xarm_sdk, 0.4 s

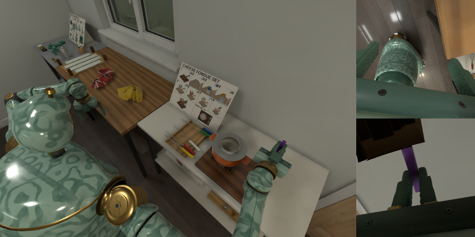R 543 -657 253, 95 -30 0, 30 95 0, 12. L 417 297 138, -1 -1 -100, 65 -76 0, 110. Base. Camera 59 -458 824, 59 31 -75, 43 -90 -4
right.set_servo_cartesian([543.0, -657.0, 253.0, -173.7, 89.8, 168.7])
right.set_gripper_position(92)
left.set_servo_cartesian([417.1, 297.3, 138.4, -180.0, 0.7, 40.5])
left.set_gripper_position(850)
base.move(0.0, 0.0, 0.0)

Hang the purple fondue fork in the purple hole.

right.set_servo_cartesian([542.7, -655.7, 244.8, -195.4, 89.3, 147.1])
right.set_gripper_position(1)
left.set_servo_cartesian([417.2, 297.5, 138.1, -180.0, 0.7, 40.5])
base.move(0.2, 0.0, 0.0)
